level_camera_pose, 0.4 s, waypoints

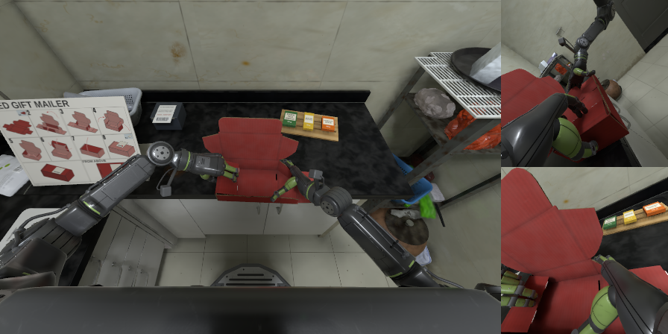R 76 569 343, -86 50 11, 20 12 97, 96, tips 15 -36 106, 21 130 107, 4 131 108, -12 131 105, -31 125 83. L -92 563 342, 31 94 16, -95 30 4, 55, tips 15 -14 125, 23 -84 125, 6 -83 125, -10 -41 64, -21 -39 58. Base. Head 0 55. Camera 1413, 0 82 57, 100 0 0
R519642336414550511520512597096t500500500i500500500m500500500r500500500l500500500 L477641335531594516405530504055t500500500i500500500m500500500r500500500l500500500 B500500500 E500500

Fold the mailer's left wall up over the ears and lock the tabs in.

R519643336414550512519510598096t497503502i500501500r499500500l500500501 L476643335513598517401513504053t500499500i500501500m500501500r500500498l500500499 B500500499
